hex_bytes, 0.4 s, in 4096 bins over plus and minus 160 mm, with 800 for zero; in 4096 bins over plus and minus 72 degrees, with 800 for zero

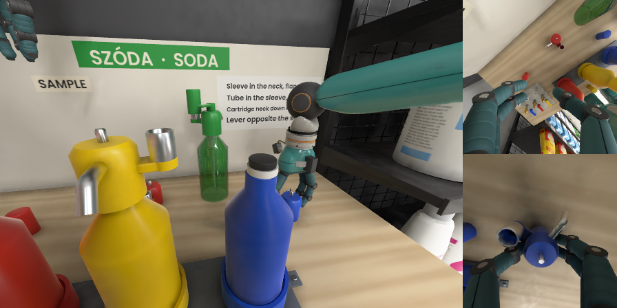R 142 259 333, -1 100 -1, 91 1 41, 41, tips 0 -29 144, 12 29 146, -12 30 146. L -339 -60 313, 0 100 -1, 87 0 -49, 40, tips 0 29 145, 12 -28 146, -12 -28 146. Base. Camera 301, 0 37 93, 100 0 0

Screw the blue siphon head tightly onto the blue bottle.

7FF7FF738800800800CB18007E181C800810809800800800800800800800800800ADE800800800800800800800800800800800800
